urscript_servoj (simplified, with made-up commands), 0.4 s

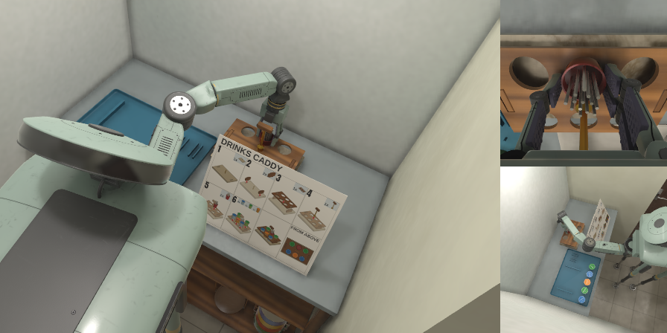R joints -13 105 99 63 68 94 -38, 814 -195 87, -10 2 -99, -17 -99 0, 53. Torso joints 619. Base. Camera -225 -311 1219, 61 9 -79, 30 -94 13
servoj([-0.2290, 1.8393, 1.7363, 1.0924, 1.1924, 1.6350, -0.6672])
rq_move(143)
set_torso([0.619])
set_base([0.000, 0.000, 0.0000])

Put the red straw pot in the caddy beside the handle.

servoj([-0.2308, 1.8397, 1.7362, 1.0963, 1.1926, 1.6331, -0.6691])
rq_move(113)
set_base([0.000, 0.000, 0.0001])
